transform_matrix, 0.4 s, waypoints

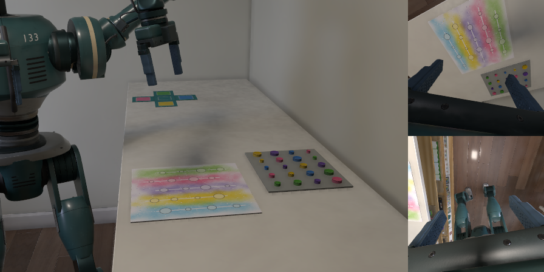R 348 -61 281, 0 0 -100, 0 -100 0, 110. L 341 336 301, 12 14 -98, -59 80 4, 110. Base. Camera 1334 -53 510, -85 42 -33, 45 90 0
right matrix: 1.000 -0.001 0.000 0.348 -0.001 -1.000 0.002 -0.061 0.000 -0.002 -1.000 0.281; gripper: 0.110
left matrix: -0.795 -0.595 0.119 0.341 -0.580 0.803 0.141 0.336 -0.179 0.043 -0.983 0.301; gripper: 0.110
base: 0.000 0.000 0.000

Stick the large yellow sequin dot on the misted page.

right matrix: 1.000 -0.001 0.000 0.347 -0.001 -1.000 0.001 -0.061 0.000 -0.001 -1.000 0.281
left matrix: -0.276 -0.942 0.188 0.336 -0.906 0.321 0.276 0.413 -0.320 -0.094 -0.943 0.309
